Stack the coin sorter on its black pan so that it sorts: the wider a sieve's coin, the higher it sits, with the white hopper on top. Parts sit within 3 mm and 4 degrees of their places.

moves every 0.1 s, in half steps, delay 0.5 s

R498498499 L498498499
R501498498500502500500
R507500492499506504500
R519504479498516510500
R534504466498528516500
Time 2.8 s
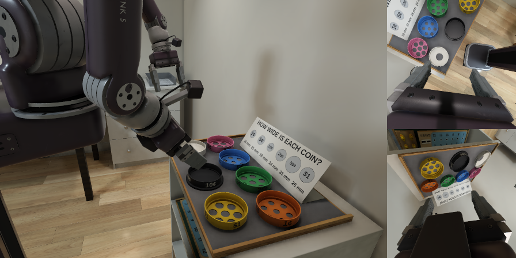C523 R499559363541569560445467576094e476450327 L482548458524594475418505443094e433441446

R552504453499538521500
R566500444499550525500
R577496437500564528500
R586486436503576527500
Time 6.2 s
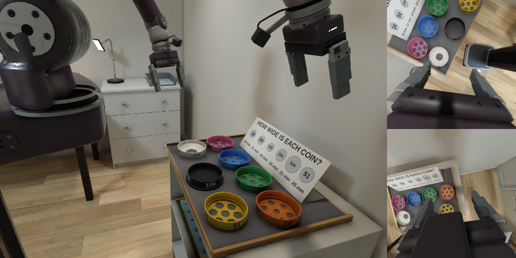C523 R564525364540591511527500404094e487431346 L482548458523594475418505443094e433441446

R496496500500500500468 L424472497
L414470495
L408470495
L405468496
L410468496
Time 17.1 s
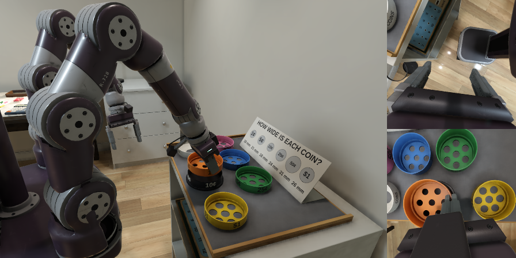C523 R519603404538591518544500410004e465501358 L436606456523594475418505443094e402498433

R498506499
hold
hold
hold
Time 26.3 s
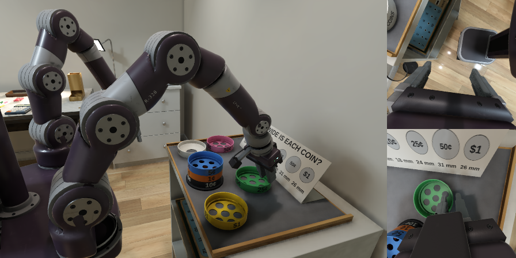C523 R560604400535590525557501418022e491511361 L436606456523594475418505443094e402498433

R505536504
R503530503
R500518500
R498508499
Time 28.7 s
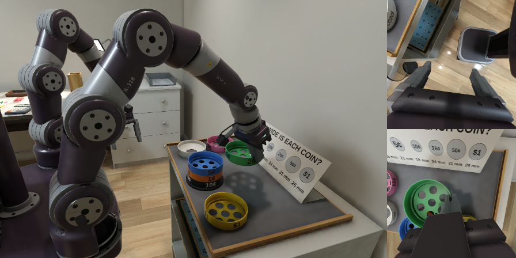C523 R546587403536590524557499418004e476501357 L436606456523594475418505443094e402498433

R453504506
R475502503
hold
hold
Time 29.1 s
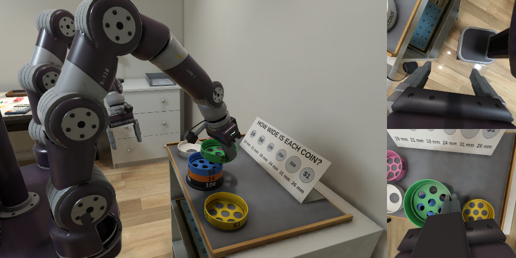C523 R526589405536590524557500418004e464497353 L436606456523594475418505443094e402498433

hold
R501508496499502497500
R501516496
R501518498e512498513 Le500502500
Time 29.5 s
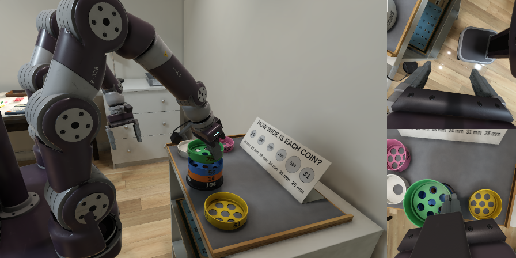C523 R520590406535591524557500418004e461497352 L436606456523594475418505443094e402498433

R499518497
R498516499
R498516499
hold
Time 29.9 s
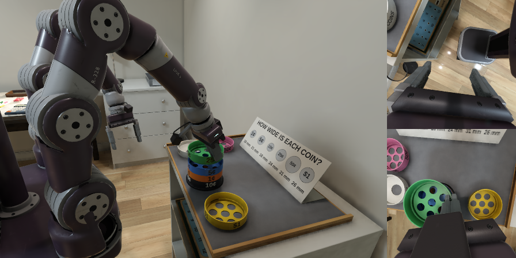C523 R520592405536590523556499417004e462497353 L436606456523594475418505443094e402498433

hold
R499500497500500500518
hold
hold
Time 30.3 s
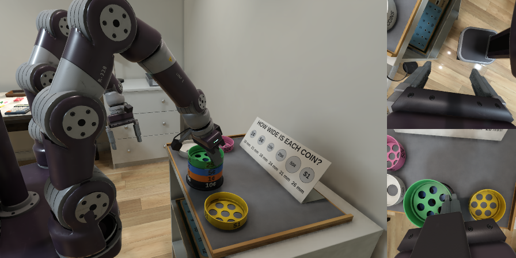C523 R520596405536590523556499417004e464497355 L436606456523594475418505443094e402498433

hold
R500496500
R500480500
R499462497
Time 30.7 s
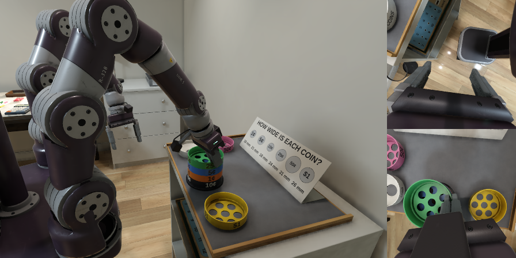C523 R520596405536591523556499417022e464497355 L436606456523594475418505443094e402498433

R502456490500498500500
R506462479
R512486457497496501500
R519512439497494503500
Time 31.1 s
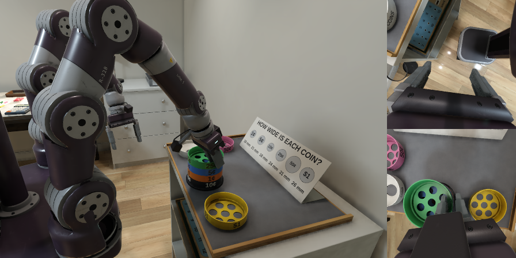C523 R520593405536590523556499417022e463497355 L436606456523594475418505443094e402498433

R525530424499494504500
R526540414499494502500
R528542408497494501500
R527542405497494503500
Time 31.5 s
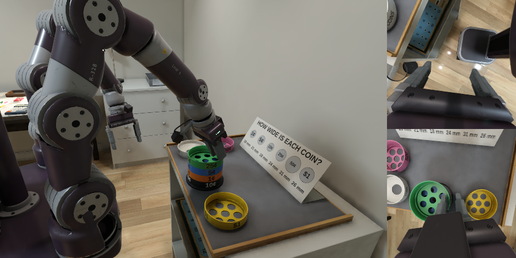C523 R522588401535591524558499419022e460495350 L436606456523594475418505443094e402498433

R525542411497494503500
R524538419496494500500
R518530436496494500500
R510520457
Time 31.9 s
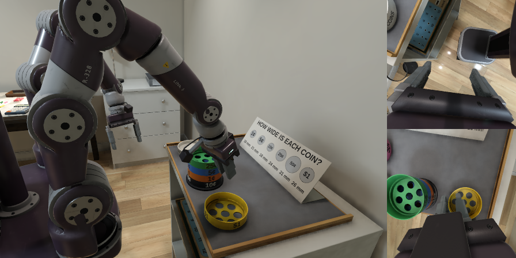C523 R528596383531592525562500422022e464496347 L436606456523594475418505443094e402498433

R504510478
hold
R499500497
hold
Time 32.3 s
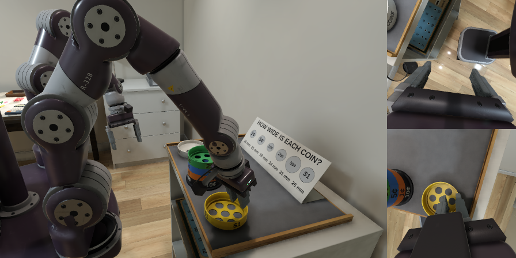C523 R534604366528593525567500426022e471499343 L436606456523594475418505443094e402498433

R500502500
R500518504
R502532507501500503500
R502536505
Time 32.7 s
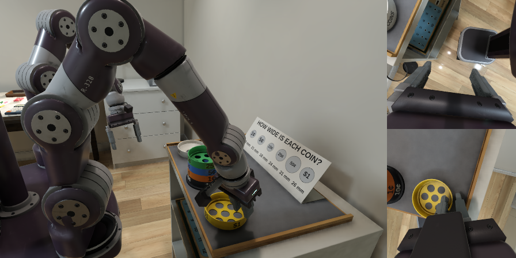C523 R534605364528593525567500425022e472500343 L436606456523594475418505443094e402498433

R501532503
R497520501
R498508499
hold
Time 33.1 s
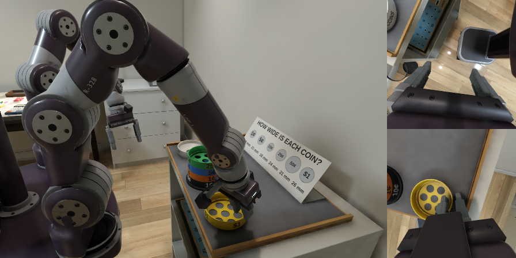C523 R535610365527593525567501425022e476502343 L436606456523594475418505443094e402498433

R498500499
R498500499500500500478
hold
hold
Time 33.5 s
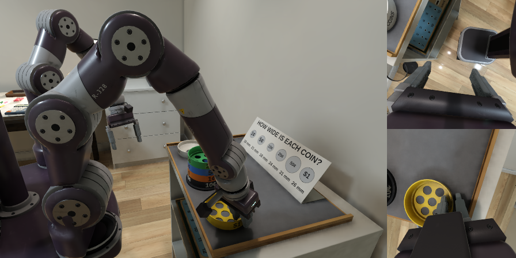C523 R535614365527593525567501425022e479505344 L436606456523594475418505443094e402498433

hold
R498494499
R499476502
R499454502
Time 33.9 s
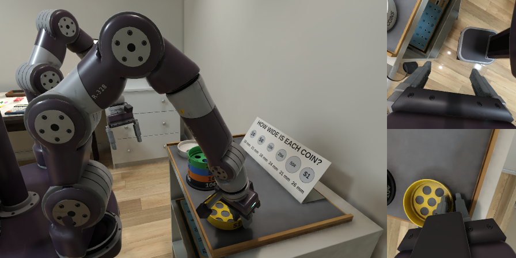C523 R535614365527593525567500425004e479505344 L436606456523594475418505443094e402498433

R498430506
R496408511
R492398522500502500500
R487402536
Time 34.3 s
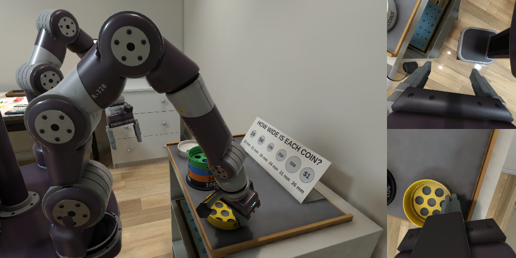C523 R535611366527593525567500425004e477504344 L436606456523594475418505443094e402498433

R481424557500504500500
R475448576502506501500
R471476594502504501500
R466498601502504501500
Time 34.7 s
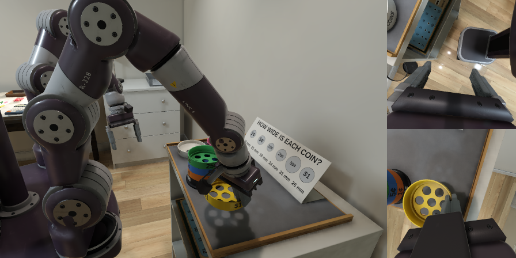C523 R534594368528593524566500425004e466496343 L436606456523594475418505443094e402498433

R466508601502506501500
R468508595504506501500
R474506574
R482506549
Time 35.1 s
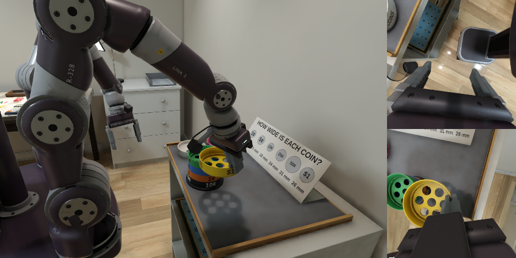C523 R528582384529593522563499422004e458494344 L436606456523594475418505443094e402498433

R491502524502500501500
hold
hold
R498500499
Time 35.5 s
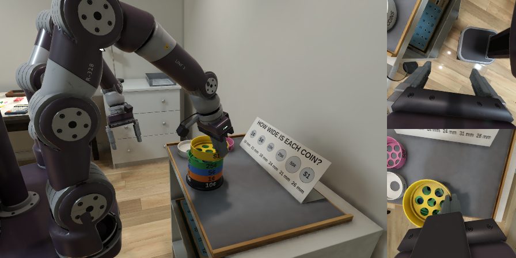C523 R521584404530593521559499420004e461495350 L436606456523594475418505443094e402498433

hold
R498506499
R498514499499500497500
R498518499
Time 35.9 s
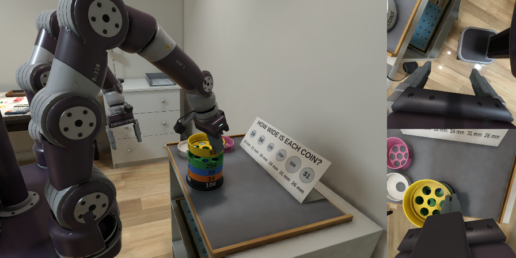C523 R521584406530593522559500420004e461496352 L436606456523594475418505443094e402498433

R498516499
R499514497
R499514497
hold
hold
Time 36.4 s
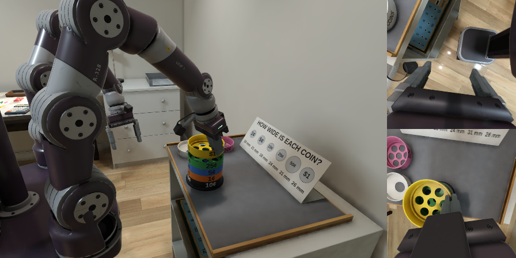C523 R521587406531593521559499420004e462496353 L436606456523594475418505443094e402498433

R500500500500500500518
hold
hold
hold
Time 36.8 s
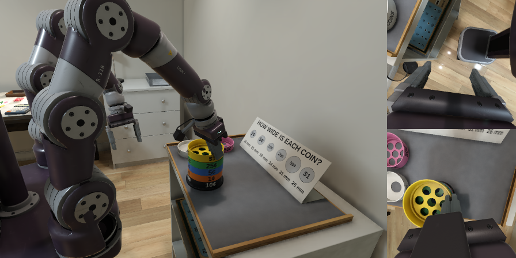C523 R521590406531593521559499420004e463497354 L436606456523594475418505443094e402498433

R499494497
R499478497
R499462502
R503454514501498498500
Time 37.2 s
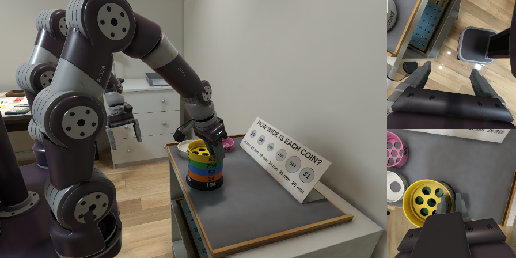C523 R521590406531593521559499420022e463497354 L436606456523594475418505443094e402498433

R510456530503496499500
R521470557503492499500
R529486582503488497500
R533502594503486497500
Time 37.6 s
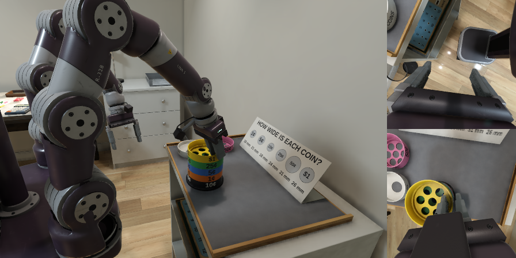C523 R521586406531593521559499420022e462496353 L436606456523594475418505443094e402498433

R533512598505486498500
R533518598506486496500
R532522597506484496500
R532526596506484496500
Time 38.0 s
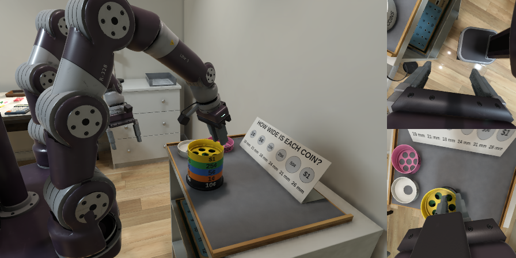C523 R526580421530592525565499424022e465497358 L436606456523594475418505443094e402498433

R532530596507486494500
R532538591507486494500
R530548586506486496500
R524558571505488498500
